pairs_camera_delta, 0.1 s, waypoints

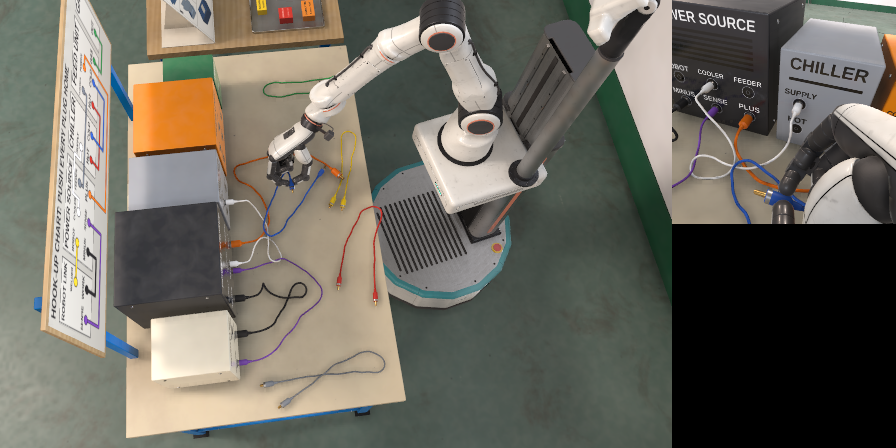R -135 -118 1725, 6 78 62, -99 13 -7, 0, tips 23 52 155, 26 80 158, 9 64 89, -14 61 79, -31 60 72. Base. Camera 1683, 3 -38 -93

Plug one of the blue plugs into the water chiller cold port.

position x=-12 y=-2 z=+5 rotation rx=+0.6 ry=+3.9 rz=+11.4 thumb thumb_x=+6 thumb_y=+21 thumb_z=-11 index index_x=+5 index_y=-20 index_z=-13 middle middle_x=+0 middle_y=+0 middle_z=+0 ring ring_x=+0 ring_y=+0 ring_z=+0 little little_x=+1 little_y=-1 little_z=+1 | base forward=+0 left=+0 turn_left=+0.0
